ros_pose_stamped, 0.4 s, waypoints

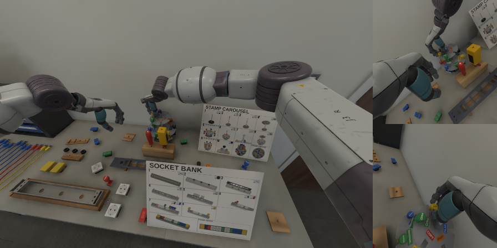R 828 208 980, 4 5 -100, 82 58 6, 18, tips 23 40 153, 35 79 155, 9 76 155. L 638 345 1056, 1 0 -100, -94 34 -1, 32, tips 22 -32 153, 34 -85 155, 9 -85 155. Base. Head 0 42. Camera 197 0 1457, 74 0 -67, 0 -100 0
right_pose: {position: {x: 0.8279, y: 0.2076, z: 0.9796}, orientation: {x: 0.460, y: 0.888, z: 0.031, w: 0.006}}
right_gripper: {position: 0.0175}
right_thumb: {thumb_x: 0.0226, thumb_y: 0.0396, thumb_z: 0.1533}
right_index: {index_x: 0.0348, index_y: 0.0789, index_z: 0.1552}
right_middle: {middle_x: 0.0092, middle_y: 0.0762, middle_z: 0.1547}
left_pose: {position: {x: 0.6383, y: 0.3453, z: 1.0563}, orientation: {x: -0.574, y: 0.819, z: -0.005, w: 0.004}}
left_gripper: {position: 0.0324}
left_thumb: {thumb_x: 0.0215, thumb_y: -0.0318, thumb_z: 0.1535}
left_index: {index_x: 0.0338, index_y: -0.0846, index_z: 0.1547}
left_middle: {middle_x: 0.0094, middle_y: -0.0846, middle_z: 0.1546}
base: {forward: 0.0000, left: 0.0000, turn_left: 0.000}
head: {pan: 0.000, tilt: 0.734}

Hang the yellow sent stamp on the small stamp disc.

right_pose: {position: {x: 0.8264, y: 0.2073, z: 0.9793}, orientation: {x: 0.459, y: 0.888, z: 0.030, w: 0.006}}
right_gripper: {position: 0.0254}
right_thumb: {thumb_x: 0.0225, thumb_y: 0.0342, thumb_z: 0.1533}
right_index: {index_x: 0.0348, index_y: 0.0849, index_z: 0.1551}
right_middle: {middle_x: 0.0092, middle_y: 0.0831, middle_z: 0.1546}
left_pose: {position: {x: 0.5704, y: 0.3730, z: 0.9882}, orientation: {x: -0.588, y: 0.809, z: -0.002, w: 0.002}}
left_gripper: {position: 0.0321}
left_thumb: {thumb_x: 0.0214, thumb_y: -0.0321, thumb_z: 0.1535}
left_index: {index_x: 0.0338, index_y: -0.0844, index_z: 0.1548}
left_middle: {middle_x: 0.0095, middle_y: -0.0844, middle_z: 0.1547}
base: {forward: -0.0001, left: 0.0002, turn_left: 0.000}
